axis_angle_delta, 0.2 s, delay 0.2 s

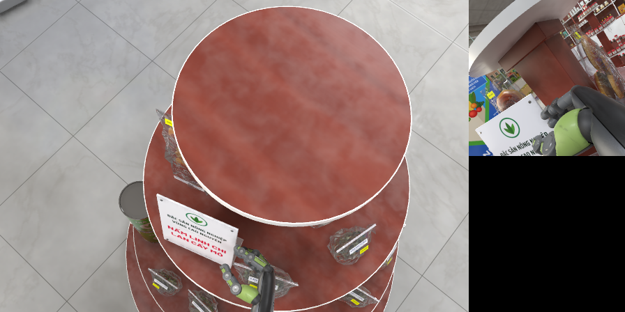R 303 -578 1259, 66 73 -16, 74 -67 0, 25, tips 17 31 112, 25 74 114, 6 72 114, -11 74 111, -27 75 99. Camera 143 -573 2289, 34 -2 -94, -7 -100 0

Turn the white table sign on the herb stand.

position: 5.2 -0.9 -1.5; rotation: 0.50 -0.44 0.75 12.1; gripper: 2.9; thumb: -0.1 -0.4 0.1; index: 0.0 -0.2 0.0; middle: 0.0 0.1 0.0; ring: 0.0 0.0 0.0; little: -0.1 -0.2 0.1
